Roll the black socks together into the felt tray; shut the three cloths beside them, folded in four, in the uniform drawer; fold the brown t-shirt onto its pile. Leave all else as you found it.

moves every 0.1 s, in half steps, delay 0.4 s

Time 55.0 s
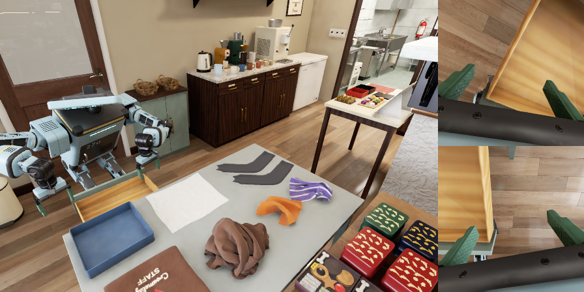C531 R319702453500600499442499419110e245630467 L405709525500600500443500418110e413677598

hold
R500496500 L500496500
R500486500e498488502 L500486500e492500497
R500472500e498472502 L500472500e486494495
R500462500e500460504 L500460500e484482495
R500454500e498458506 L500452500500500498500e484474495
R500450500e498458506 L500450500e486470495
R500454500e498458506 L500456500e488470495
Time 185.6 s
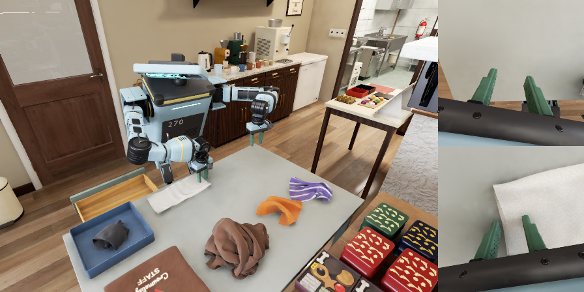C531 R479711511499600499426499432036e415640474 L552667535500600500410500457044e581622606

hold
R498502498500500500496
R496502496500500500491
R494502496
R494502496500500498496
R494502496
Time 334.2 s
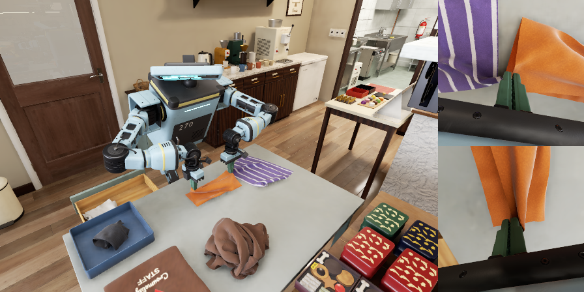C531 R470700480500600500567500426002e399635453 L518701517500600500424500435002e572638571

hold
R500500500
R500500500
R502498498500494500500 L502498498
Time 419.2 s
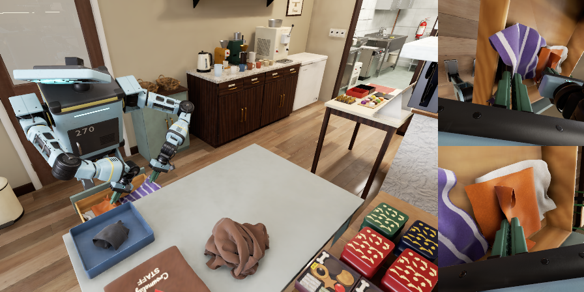C531 R357736493451576458442435451004e333658471 L405723522453579460441438448005e448649612

R504498502500500500518
R506496504
R506496506
R511496511
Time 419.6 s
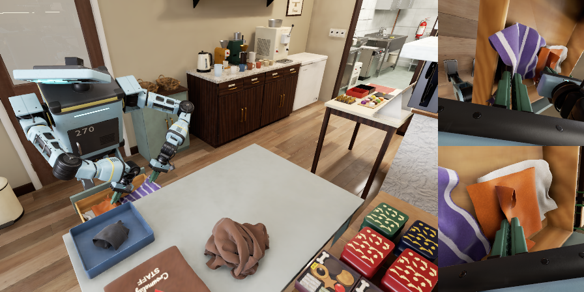C531 R357736493451577458442436450004e333658471 L405723522453579460441438448005e448649612

R517496515
R523496520
R525494520500500500503
R523488520502500498500
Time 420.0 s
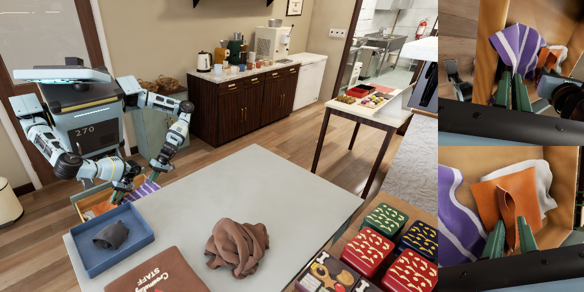C531 R359735494451577458442436450022e334658471 L405723522453579460441438448005e448649612

R519482515504500496500
R517476513505500492500
R513470509507500490500e501474482
R502462502511500489500e495458464
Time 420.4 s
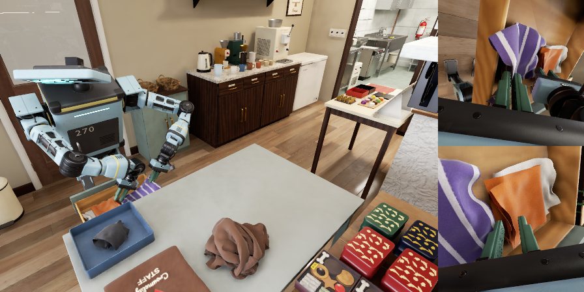C531 R364734499451577459441436450025e338658477 L405723522453579460441438448005e448649612

R490456493513500485500e484448447
R477452484517500481500e463448429
R469448480520500479500 L500500500
R464448475520500477500
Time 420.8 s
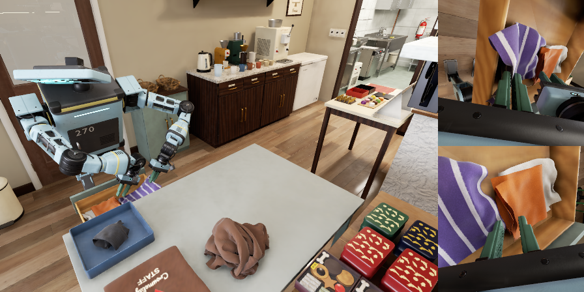C531 R366727500457582463437443447025e338652472 L405723522453579460441438448005e448649612

R460452473520500477500
R454460466520502479500
R449464462520502479500
R441466457520500477500
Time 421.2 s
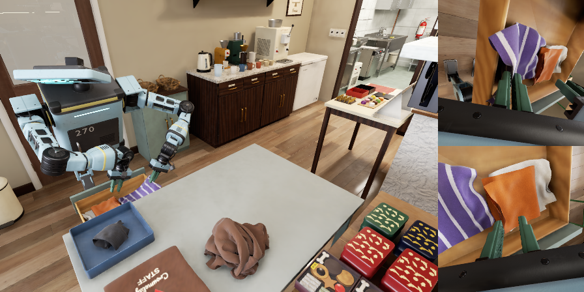C531 R360716496472593475430462439025e326642456 L405723522453579460441438448005e448649612

R433466453522500476500e350472447
R428468448522500476500e330472461
R428470448522500476497e325476483
R432474451520500479500
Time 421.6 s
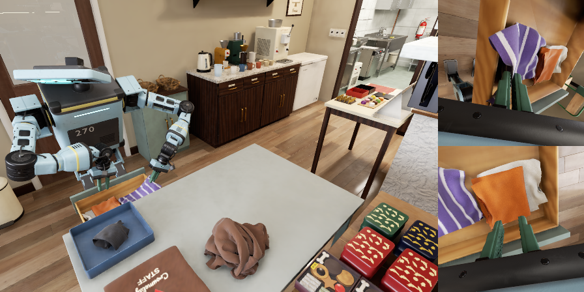C531 R349707488488599489425484436025e302637441 L405723522453579460441438448005e448649612

R437476453515502481500
R449482462513502485500
R462486473511500489500
R479492484
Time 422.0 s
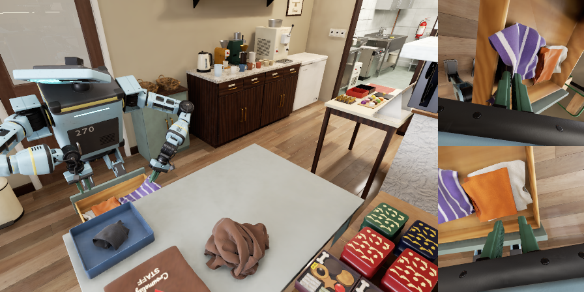C531 R335701479505600504425506435022e273632436 L405723522453579460441438448005e448649612

R492498493500500498500
hold
hold
R494500498 L509498509500500498500
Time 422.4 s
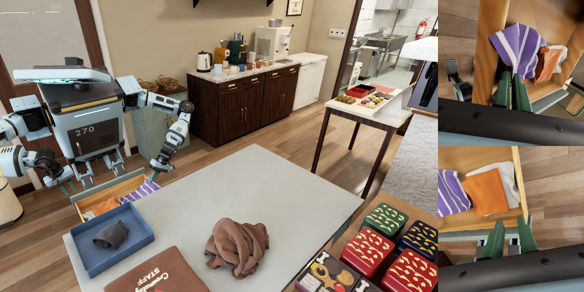C531 R324697471516598513426521436022e244629441 L405723522453579460441438448005e448649612

R488500495500500500497 L521498518502500494500
R484498493500500498500 L523498520505500492500e503482508
R483498491498500498496 L519498515509500493500
R479500490498500498500 L508498505511502489500
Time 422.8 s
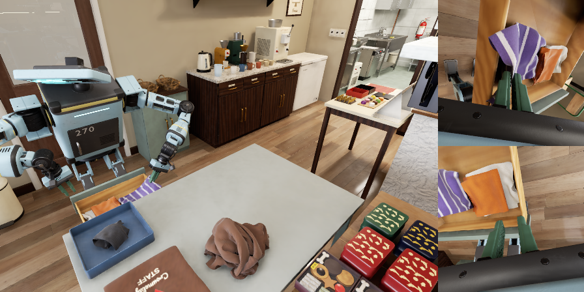C531 R324697471516598513426521436022e243629442 L405723522453579460440439448005e448649612

R477500490498500498500 L494502496513502485500
R475498488498500498500 L481502487515500481500
R473498486496500498497 L475504480520500477500
R471498484496500496500 L472504474522500476500
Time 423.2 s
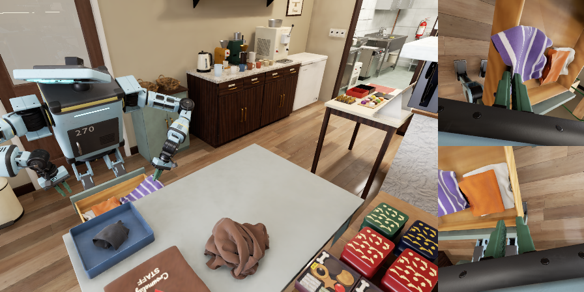C531 R320697469518598512426521436017e237628444 L410722525459584465436446445005e449646613

R469498484 L470502472522500474500
R469498486498500496500 L470502474522500474500
R469498486496500496496 L472502476522500476500e485500403
R467498483496500498500 L475502480520500475500
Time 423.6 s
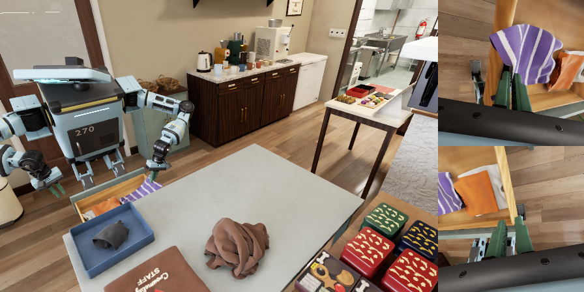C531 R315697467519598510427521435014e231627448 L405723522471593476430462440005e450647605

R469498484496500496500 L477500480518500477500
R469498486 L479504482518500479500
R469498486498500498500 L479508484518502479500
R469498484496500496500 L479510484518502479500
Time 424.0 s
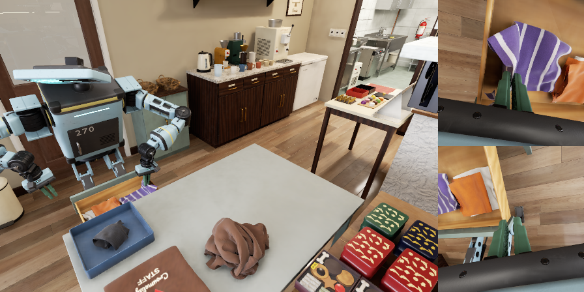C531 R307696463522597508428522435010e219626456 L398724516492599493425489435005e446648579

R471496484496500496503 L481510485518500479500
R473496486498500498503 L479510482518500479500
R473498488498500498495 L479512482518500479500
R475500488498500496500e478500530 L479514484518500479500
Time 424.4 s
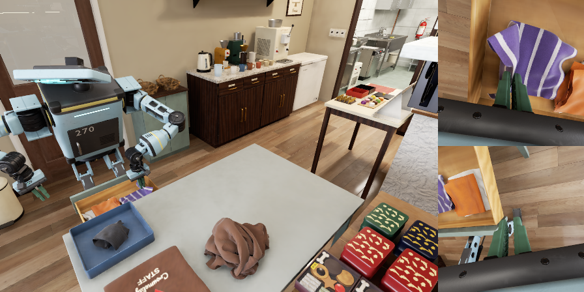C531 R300696459525597506428523434010e212624464 L394725512508599507424510435005e439649563

R477498490498500498495e480502529 L479514484517500481500
R481498491496500498500 L479514484515500481500
R483500491 L479516482515502481500
R486498493 L479516482515502481500e433508453
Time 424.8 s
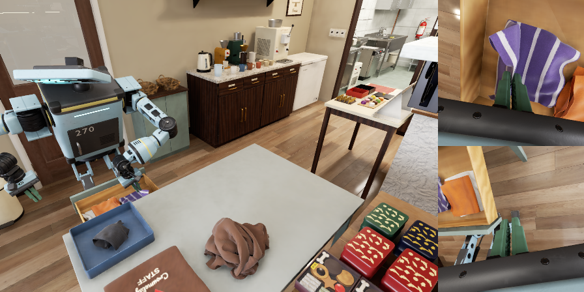C531 R294695456528596505429524434004e206623471 L389728508523595520428531438004e428652549

R488498493500500498500 L477518482515500481500
L477522480513500483500
L475524480513500485500
R500500500 L479520482511500487500
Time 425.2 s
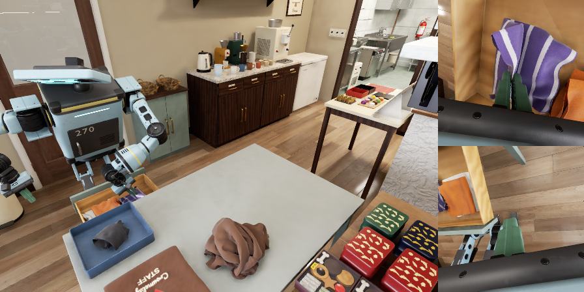C531 R291695455529596503429523433000e204623475 L385731505535589530432546442004e419654541

L483516485509502489500
L491510491505502492500
hold
hold
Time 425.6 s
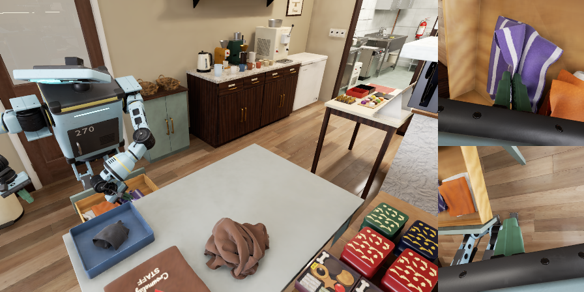C531 R290695454529596503429524433000e203622476 L380735501545580540439560448004e402658533

hold
hold
hold
L496500498498500504500
